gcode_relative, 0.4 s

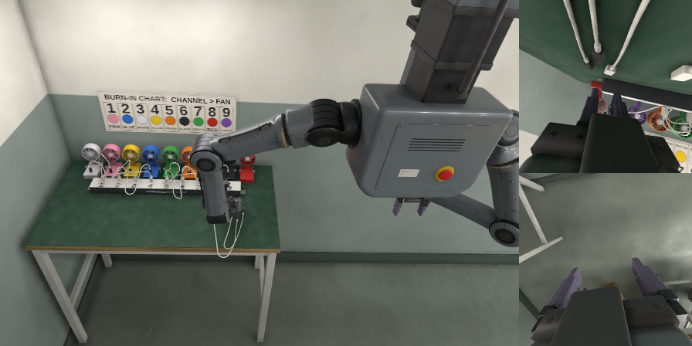R 219 -235 126, 0 0 -100, 0 -100 0, 94. L 354 460 58, 81 -23 -55, 22 97 -7, 26. Base. Camera -772 500 1133, 77 -9 -63, -7 -100 7

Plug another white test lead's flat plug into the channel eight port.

T2 G91 G1 X-3.4 Y-3.8 Z-10.7 A3.3 B-1.1 C-2.6 S25.8
